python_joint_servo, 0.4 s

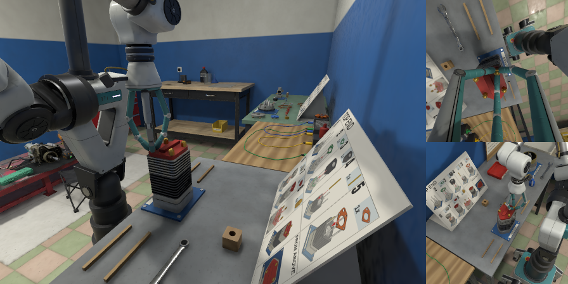R joints 151 33 -112 132 -48 72 134, 267 -44 185, 0 0 -100, -62 78 0, 8, tips 0 -11 198, 9 5 199, -9 6 199. Torso joints 261. Camera 612 -451 392, -37 86 -36, 92 39 -2
arm.servo_j([2.642, 0.580, -1.962, 2.299, -0.834, 1.257, 2.331])
arm.gripper.move(0.008)
arm.move_thumb(0.000, -0.011, 0.198)
arm.move_index(0.009, 0.005, 0.199)
arm.move_middle(-0.009, 0.006, 0.199)
torso.move(0.261)

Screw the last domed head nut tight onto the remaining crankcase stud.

arm.servo_j([2.604, 0.589, -1.913, 2.289, -0.849, 1.298, 2.169])
arm.gripper.move(0.000)
arm.move_thumb(0.000, -0.010, 0.198)
arm.move_index(0.007, 0.004, 0.198)
arm.move_middle(-0.007, 0.004, 0.198)
